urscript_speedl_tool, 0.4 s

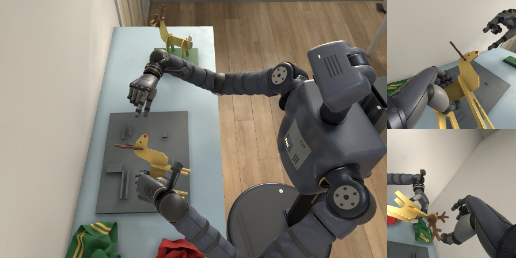R -171 860 686, -24 63 -74, -16 -78 -61, 45, tips 15 6 125, 15 88 126, 6 44 74, -10 40 66, -21 39 59. L -122 963 507, 15 77 62, 96 3 -27, 44, tips 15 -16 125, 21 -75 126, 4 -75 125, -12 -75 121, -28 -70 109. Base. Camera 1153, 0 81 59, 100 0 0

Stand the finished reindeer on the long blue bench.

speedl(in_tool([-0.002, -0.007, -0.009, 0.00, -0.02, 0.01]), a=5) # right
rq_move(134) # right
set_thumb([0.000, 0.000, 0.000]) # right
set_index([0.000, 0.000, 0.000]) # right
set_middle([0.000, 0.000, 0.000]) # right
set_ring([0.000, 0.000, 0.000]) # right
set_little([0.000, 0.000, 0.000]) # right
speedl(in_tool([-0.037, 0.023, -0.031, 0.05, -0.01, -0.06]), a=5) # left
rq_move(176) # left
set_thumb([0.001, 0.000, -0.002]) # left
set_index([0.000, 0.000, 0.000]) # left
set_middle([0.000, 0.000, 0.000]) # left
set_ring([0.000, -0.002, 0.001]) # left
set_little([0.000, 0.000, 0.000]) # left
set_base([0.000, 0.000, -0.105])
